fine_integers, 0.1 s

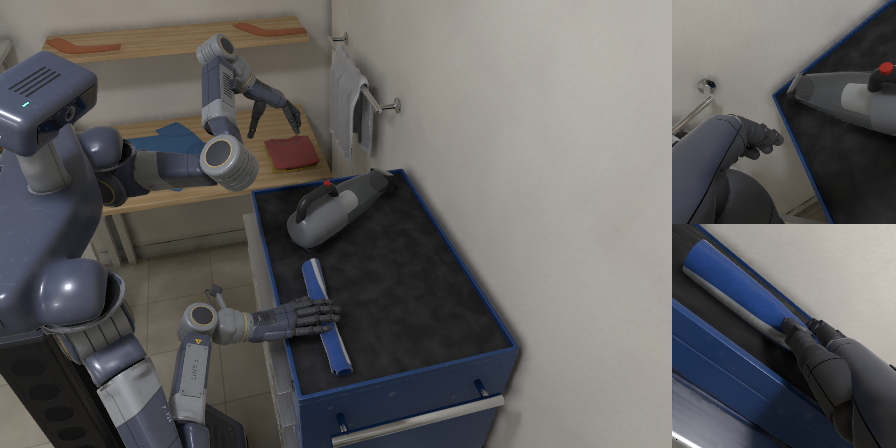R 426 -118 926, 49 2 -87, 87 4 49, 31, tips 55 103 77, 26 145 94, 4 153 102, -18 146 96, -40 126 82. L 462 333 1178, 0 0 -100, -100 1 0, 96, tips 15 12 123, 21 -106 124, 4 -106 125, -13 -107 122, -28 -104 102. Base. Camera 324 -809 1826, 20 74 -64, 97 -25 0
42574,-11775,92606,18961,19793,5159,3150,5535,10263,7657,2629,14529,9415,449,15296,10157,-1764,14568,9618,-3984,12572,8173,46216,33281,117807,22080,-22293,-24,9600,1505,1199,12309,2110,-10566,12423,401,-10620,12530,-1254,-10690,12154,-2814,-10437,10222,0,0,0

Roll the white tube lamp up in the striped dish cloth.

40591,-11876,92537,19110,19889,4994,2932,5529,10381,7482,2678,14308,9747,449,15341,10119,-1757,14504,9696,-4030,12316,8333,46208,33272,117814,22088,-22299,-31,9600,1505,1199,12309,2110,-10566,12423,401,-10620,12530,-1254,-10690,12154,-2815,-10437,10222,-6,-1,-2
